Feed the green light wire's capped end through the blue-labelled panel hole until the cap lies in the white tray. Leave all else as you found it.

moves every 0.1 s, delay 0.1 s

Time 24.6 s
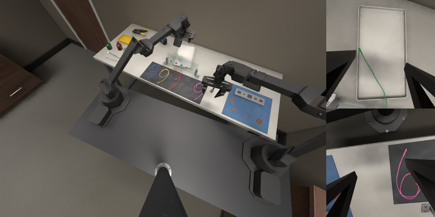C565 R570642338501600498408502539066 L542634452524589538588497453066

L500463498504500496500
hold
hold
L501465492503501496500
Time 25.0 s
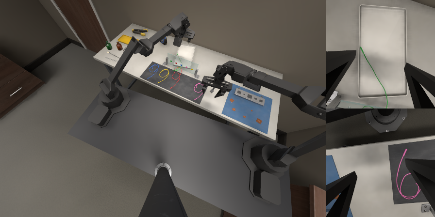C565 R570642338501600498408502539066 L541634451523590538588497453066

L499468483503502496496
L497469469502505497500
L495468457502507497494
L492467446501509498500
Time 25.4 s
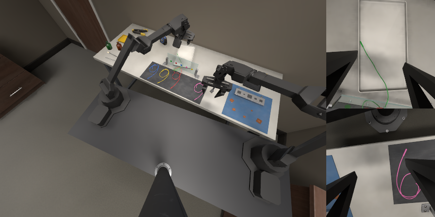C565 R570642338501600498408502539066 L540635446522591536587498451059

L490468437500511499496
L488469431499512500500
L487471428499512500495
L486477427499512500500
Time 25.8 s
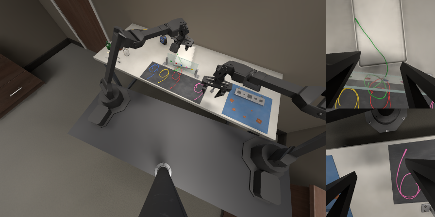C565 R570642338501600498408502539066 L537634428522593530582499442050

L486485429499513500495
L488498435499513500500
L490512443499512500495
L491531454499511501500
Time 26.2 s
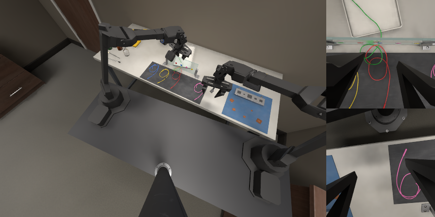C565 R570642338501600498408502539066 L532636407521595523574501432040

L492544463499510502496
L493544472499509501500
L495540478499508500500
L496534483499506500500
